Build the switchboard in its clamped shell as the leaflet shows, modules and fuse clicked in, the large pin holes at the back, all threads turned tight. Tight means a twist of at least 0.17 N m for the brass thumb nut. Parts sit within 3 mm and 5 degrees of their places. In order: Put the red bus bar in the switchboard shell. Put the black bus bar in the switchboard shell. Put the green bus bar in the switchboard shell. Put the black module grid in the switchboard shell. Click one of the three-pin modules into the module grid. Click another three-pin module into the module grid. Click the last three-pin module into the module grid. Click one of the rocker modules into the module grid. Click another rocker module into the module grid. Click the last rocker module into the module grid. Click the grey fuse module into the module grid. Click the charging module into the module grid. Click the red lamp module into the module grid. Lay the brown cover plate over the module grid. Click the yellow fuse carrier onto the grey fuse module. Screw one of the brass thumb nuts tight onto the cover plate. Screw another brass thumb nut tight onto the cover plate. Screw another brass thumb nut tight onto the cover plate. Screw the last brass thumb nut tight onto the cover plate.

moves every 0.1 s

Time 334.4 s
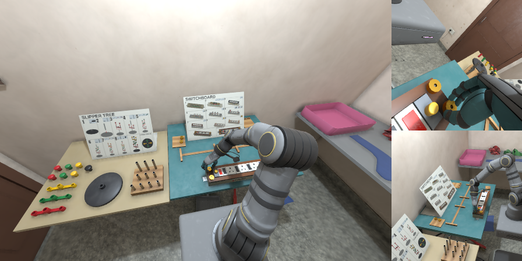C544 R516661336500600499403500475017t514524604i521552605m506554606e547560290 E490544

R501500502500529500500
hold
hold
hold
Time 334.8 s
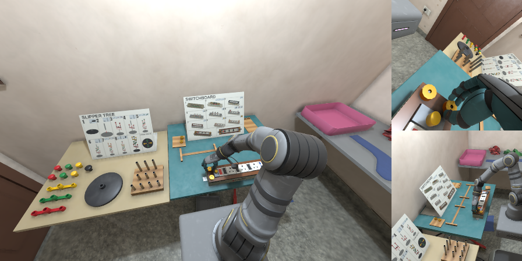C544 R517661336500600499400500501017t514524604i521553605m506554606e546558286 E490544

hold
R501499502500489500500t500508498i499495499m500496499
R501498502500477500500t500499500i500499500m500499500
R501498502500459500500i500501500m500501500
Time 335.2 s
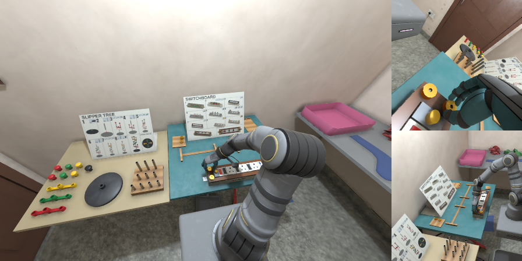C544 R517661337500600499400500491018t515524604i521554606m506554606e546559287 E490544

R500499501500443500500t499498500i500501500m500502500
R501500501500433500500t499498500i500501500m500502500
R501500500500429500500t499497500i500502500m500503500
R501500501500429500500i500503499m500503499
